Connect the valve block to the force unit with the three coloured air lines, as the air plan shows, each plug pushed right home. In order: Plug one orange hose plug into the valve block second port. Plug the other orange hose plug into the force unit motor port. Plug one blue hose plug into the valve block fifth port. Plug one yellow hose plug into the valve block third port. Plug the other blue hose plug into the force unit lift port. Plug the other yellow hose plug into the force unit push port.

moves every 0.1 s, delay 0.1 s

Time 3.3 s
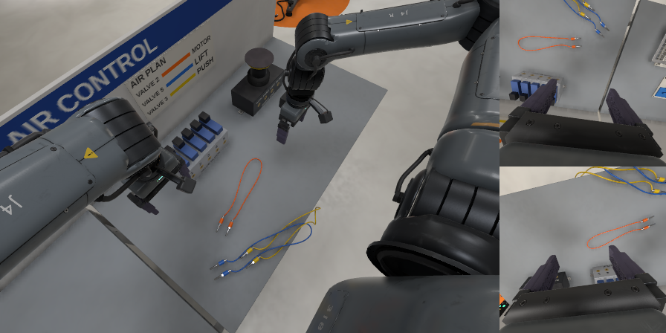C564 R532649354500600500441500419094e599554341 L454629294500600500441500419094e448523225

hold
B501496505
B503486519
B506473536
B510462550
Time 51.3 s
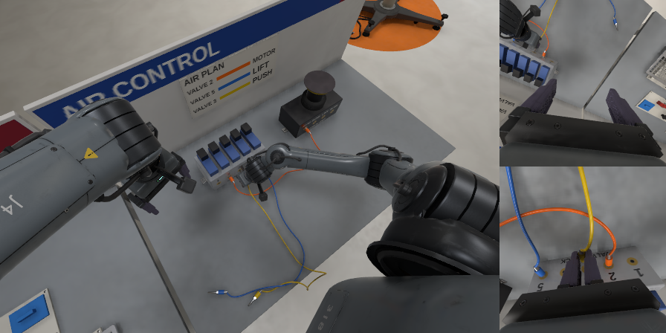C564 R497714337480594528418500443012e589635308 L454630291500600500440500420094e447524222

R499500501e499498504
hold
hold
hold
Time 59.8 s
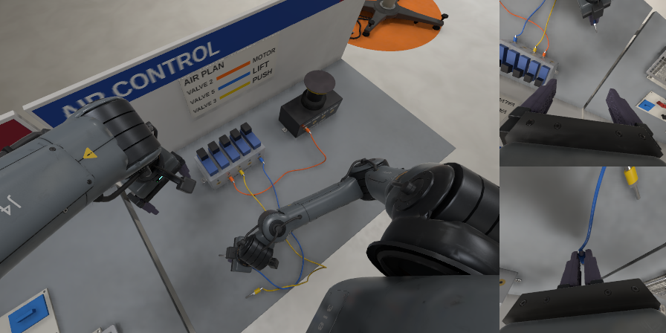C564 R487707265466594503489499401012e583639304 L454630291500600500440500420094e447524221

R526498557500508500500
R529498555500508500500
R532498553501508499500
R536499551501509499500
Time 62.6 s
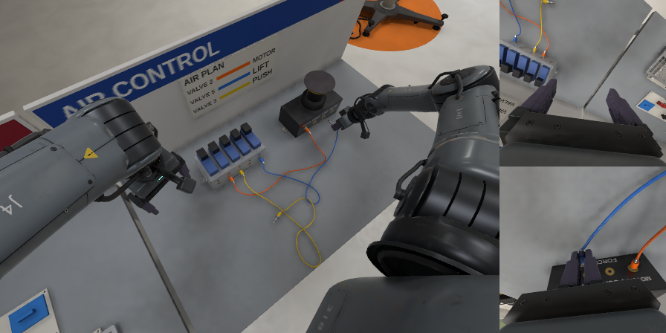C564 R596714399480594528419500442012e609593327 L454630291500600500440500420094e447524222

R495501507500500500500
hold
hold
R500500500
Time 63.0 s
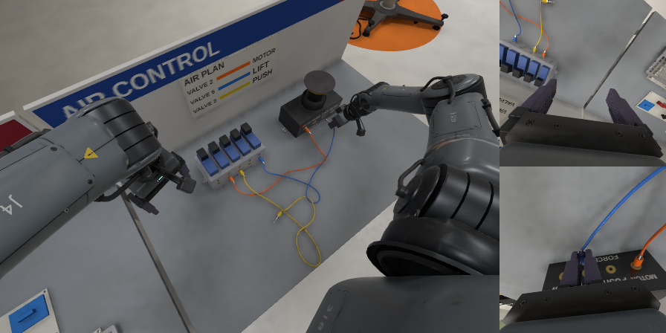C564 R594715401480594528419500442012e607595327 L454630291500600500440500420094e447524222

hold
hold
R499499503
R498499505
R496499506
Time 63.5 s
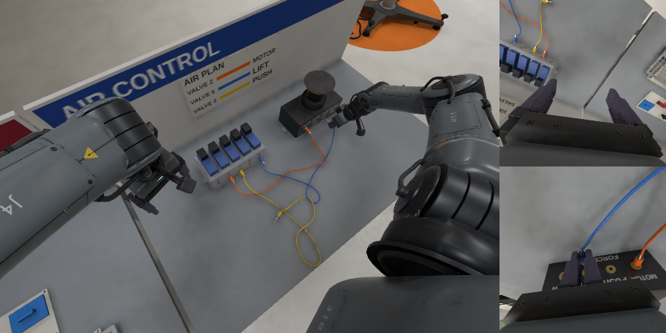C564 R594715402480594528419500442012e607596328 L454630291500600500440500420094e447524222

R495500505
R497500505500501500500
R497499505
hold
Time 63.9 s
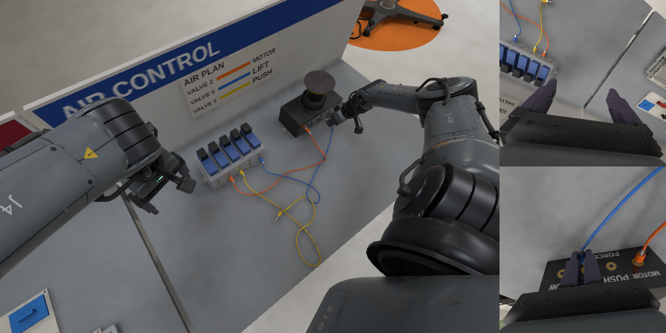C564 R592715404481594528418500443012e605598328 L454630291500600500440500420094e447524222

hold
hold
hold
R497499505
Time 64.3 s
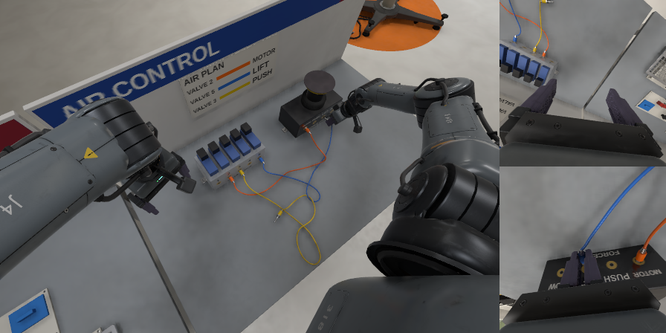C564 R592715404481594527418500443012e605598328 L454630291500600500440500420094e447524222

R495499508
R494499509
R493498510
R493497511
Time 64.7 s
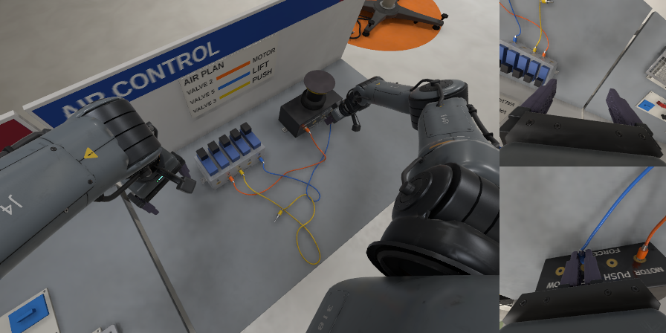C564 R590715406481594527418500443012e602600329 L454630291500600500440500420094e447524222

R492497512
R491497514
R490497515
R491497513
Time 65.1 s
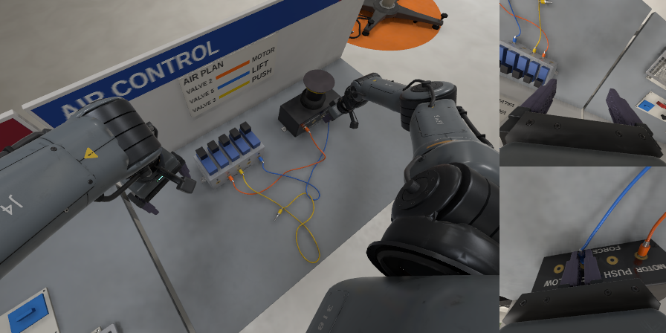C564 R589715409481595526418500442012e598602330 L454630291500600500440500420094e447524222

R493497511
R496498507
R498499503
R500499501
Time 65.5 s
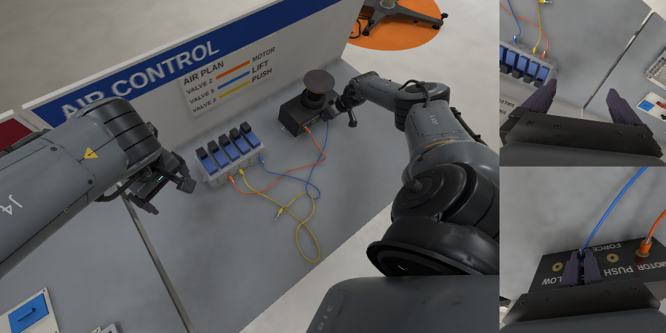C564 R588715410481595526418500443012e597603330 L454630291500600500440500420094e447524222

R501499499
hold
hold
R500500499500499501516
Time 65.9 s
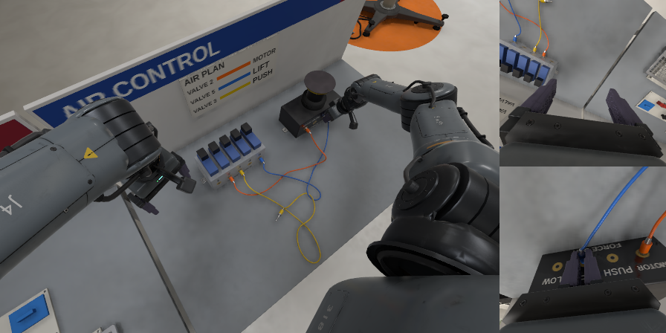C564 R589715409481594528418500443012e599602330 L454630291500600500440500420094e447524222

hold
R501500499500500500500
hold
hold
